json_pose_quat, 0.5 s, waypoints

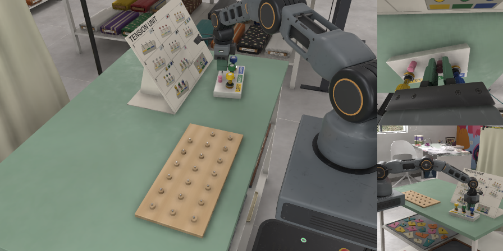R 515 -428 57, 0 0 -100, 20 -98 0, 14. Base. Camera 153 664 701, 33 -70 -63, -92 -40 -4
{"arm": {"position": [0.515, -0.428, 0.057], "rotation": [0.001, 0.995, 0.101, 0.002], "gripper": 0.014}, "base": [0.000, 0.000, 0.000]}

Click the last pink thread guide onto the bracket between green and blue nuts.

{"arm": {"position": [0.515, -0.427, 0.047], "rotation": [0.000, 0.995, 0.102, 0.004], "gripper": 0.008}, "base": [-0.001, 0.000, 0.000]}
